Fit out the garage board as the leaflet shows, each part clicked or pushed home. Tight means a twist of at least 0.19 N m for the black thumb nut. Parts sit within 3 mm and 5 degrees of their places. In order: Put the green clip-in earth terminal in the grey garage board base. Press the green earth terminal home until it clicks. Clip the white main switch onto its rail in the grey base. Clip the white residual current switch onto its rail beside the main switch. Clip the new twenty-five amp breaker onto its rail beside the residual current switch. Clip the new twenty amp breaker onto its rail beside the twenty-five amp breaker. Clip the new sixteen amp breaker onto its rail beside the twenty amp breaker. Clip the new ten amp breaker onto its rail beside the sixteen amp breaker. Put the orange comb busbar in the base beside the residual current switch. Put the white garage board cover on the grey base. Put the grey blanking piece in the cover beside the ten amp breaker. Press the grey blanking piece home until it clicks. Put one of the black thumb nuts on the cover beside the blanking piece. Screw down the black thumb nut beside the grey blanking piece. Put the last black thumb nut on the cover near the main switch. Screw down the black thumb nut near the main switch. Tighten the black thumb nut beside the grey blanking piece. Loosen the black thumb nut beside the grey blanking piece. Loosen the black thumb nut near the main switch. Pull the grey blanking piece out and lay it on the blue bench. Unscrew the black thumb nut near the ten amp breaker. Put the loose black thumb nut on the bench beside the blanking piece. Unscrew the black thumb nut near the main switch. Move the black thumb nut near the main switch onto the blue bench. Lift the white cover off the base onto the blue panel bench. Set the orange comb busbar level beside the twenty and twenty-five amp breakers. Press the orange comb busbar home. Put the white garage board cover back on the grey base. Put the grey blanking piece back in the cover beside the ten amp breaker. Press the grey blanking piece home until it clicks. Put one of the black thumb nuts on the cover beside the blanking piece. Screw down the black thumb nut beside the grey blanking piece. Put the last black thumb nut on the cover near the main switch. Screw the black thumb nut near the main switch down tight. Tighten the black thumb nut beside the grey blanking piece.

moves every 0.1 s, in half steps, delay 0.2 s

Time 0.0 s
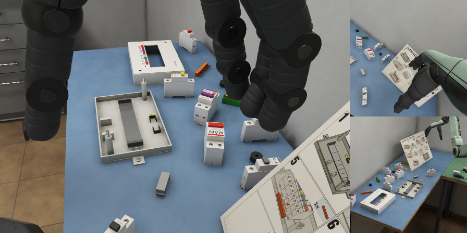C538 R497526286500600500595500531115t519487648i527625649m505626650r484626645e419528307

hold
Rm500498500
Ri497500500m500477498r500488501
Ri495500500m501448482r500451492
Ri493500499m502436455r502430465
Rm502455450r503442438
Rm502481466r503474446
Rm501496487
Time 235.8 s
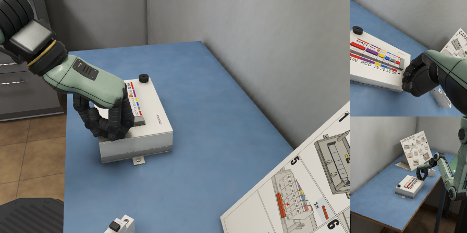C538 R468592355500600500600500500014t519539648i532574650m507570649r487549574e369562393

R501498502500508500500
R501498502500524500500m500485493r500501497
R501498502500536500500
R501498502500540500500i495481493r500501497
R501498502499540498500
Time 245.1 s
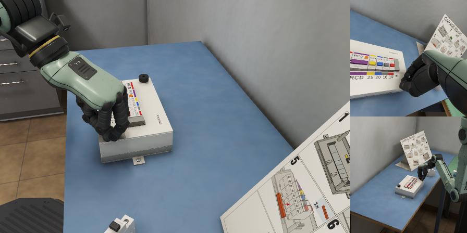C538 R468591355501600500597499478012t528538648i527575652m507564648r487552568e366562395

R501502504500452503500t489539482m500491494
R501502504500452503500
R498502504500450503500t488539482
R500502503500450503500t489539482i498469487
R500502503500452503500t491538482m500487493
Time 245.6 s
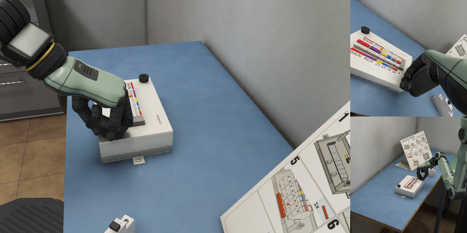C538 R469591355501600500598499520012t525539648i528575652m507565649r487552568e374562390

R500502500500454503500t499537483i494473489m500484491
R499500498498454501500t512534486i490482493m500477489
R499500496498454501500t518530488i491481492m499476488
R501500492498454501500t520531488i494477490m501477488
R496504495500454503500t520522491m501482490
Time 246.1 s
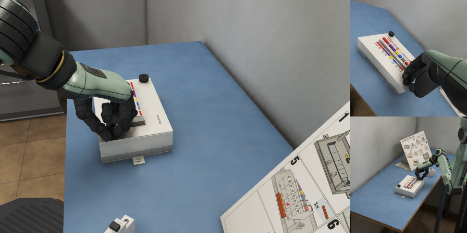C538 R469591356501600500579499561000t501550643i532568651m505567650r487552568e384561382

R491504492500466503500t517517493i498474489
Ri504473489m500480489
Rt517518492
R490504488500500503500i497473489m501477487
Rt515517493m497476487
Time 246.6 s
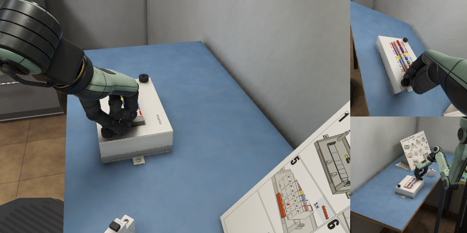C538 R470591357501600500558499581000t507563639i528568651m507569651r487552568e390559377

R488504489t514517492i497472488
Ri496472488m495475487
Rt514513494i496476490m498477488r500499500
R488500486t510494503i498494497m499491494r500498505
R488496486t506474508i500512500m499507497r500497509
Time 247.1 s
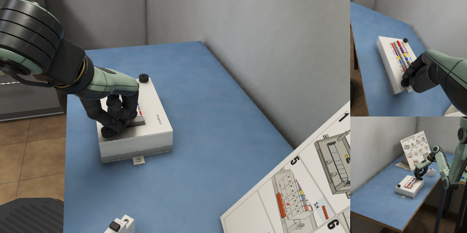C538 R470591357500600501558499582000t509565639i532565651m510570652r487552568e390559377

Rt505466509i500517499m500512498r500500508
R491498492t506461510i500518499r500499507
R492502499t512466507i499511498
R500498503t509486502i499502499
Rt504501500i499497500
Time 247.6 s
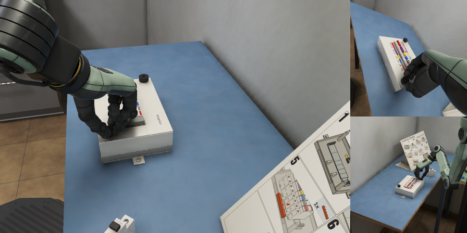C538 R468590355500600501558500581034t515531648i532585650m508582650r487549578e390559377

R502494499t499507500
R499488498t498506499i500498500
R499488498499516498500
R500494500499544498500t500502500
R498498501500564500500
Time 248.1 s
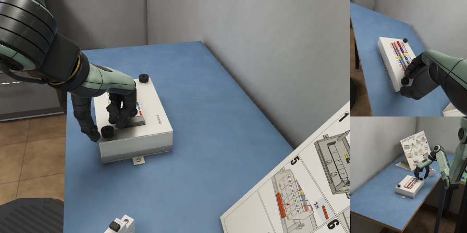C538 R469588355500600500560500580035t520528649i530583650m508583650r487548580e389559377

R498500501500568500500
R498500501499568498500
R500500500499570498500
R500504500500570500500
R498512501500570500500
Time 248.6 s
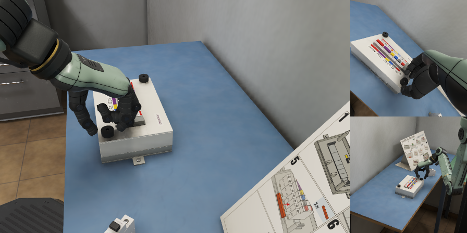C538 R468588355500600500595500533034t520530649i531583650m508583650r487548580e375562388

R498518501499568498500
R498518501499564498500
R501514502499552498500
R501508502497528500500
hold
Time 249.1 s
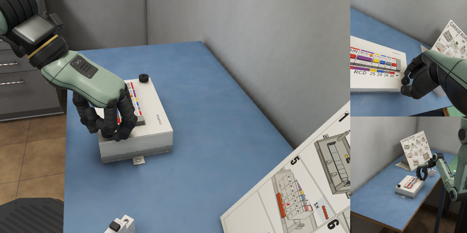C538 R468591356500600501595500470034t520530649i531583650m508583650r487548580e364562395

hold
R500502500500500500500
hold
Rt500503500i500499501m500497500
Rt500506500i500496501m500494500
Ri500495500
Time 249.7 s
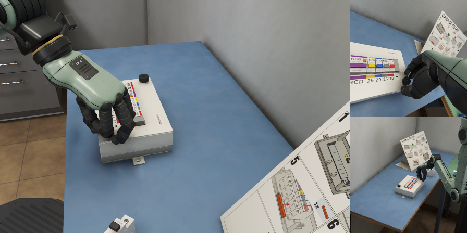C538 R469592356500600500593500463032t520530649i531582650m508582650r487548580e364562395

Rt500501500i500493500m500494500
Ri500497499m500494499
R500502500m500494500
Rm500495500
Rm500495500
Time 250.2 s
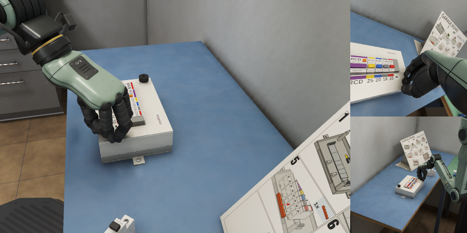C538 R469592356500600500593499463023t519533649i531577650m508572650r487548580e364562395

Rt501512497i499496499m500496498r500500499
Rt503527492i498489497m499490495r500500497
Rt505539484i498483494m498484491r500500496
Rt506538485m498483491
Rt508537485i498483494m499483491r500500497
Ri497482494m501488494r500500497
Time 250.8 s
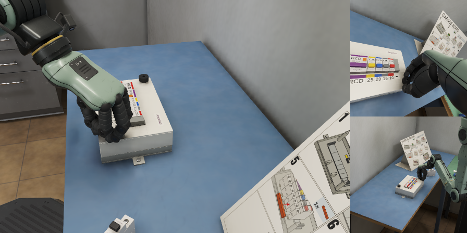C538 R468592355500600500593500463014t516538648i531574649m507567648r487549576e364562395

Rt508536485m501489495r500500497
Ri497481493r500501497
R504500505500494500500r500501497
R504500505500476500500
R504500505500462500500t508536485m499490495r500501497
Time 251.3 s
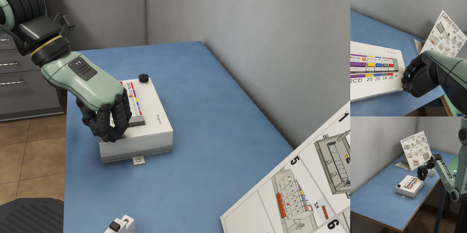C538 R468592355500600500593500463011t517539648i532574649m508564648r487549572e364562395

R504500505500456500500
R501500504502454499500
R501500504503452500500i495480492r499502499
R503500503501458502500
R501500504500476500500
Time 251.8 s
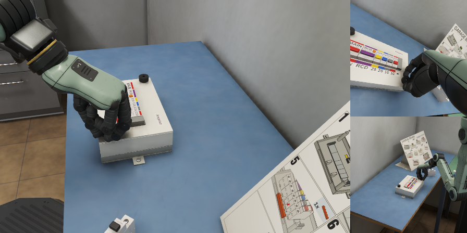C538 R468592355501600500600499499010t517540648i532574649m507564648r487550568e369562393

hold
hold
R501500504501484502500
R501500504501468502500t508535485i497478492m500492496
R501502504500462500500
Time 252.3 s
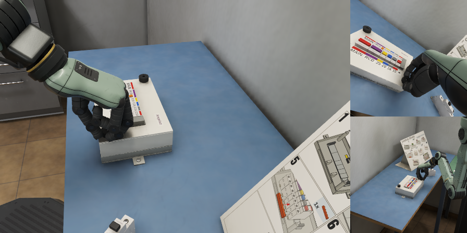C538 R468592355500600500599500515010t518540648i530575649m507563647r486552568e373562390

R500500506500466500500
R500500506500478500500
hold
hold
R498502504500482503500i497477491m501493497
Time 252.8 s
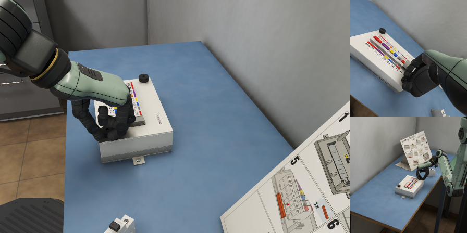C538 R469592355501600500591499541011t519540648i530576650m506563647r486552568e377562387

R500502506500464503500
R500502506501456502500
R497502505501456502500
R495502507500456500500
R495502507500460500500
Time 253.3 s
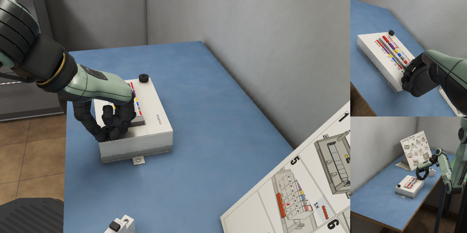C538 R469592355500600500578500562011t520540648i531575650m508564648r486552568e384560381

R494502505501474502500
Rt505535484i496476490m499493496
hold
hold
hold
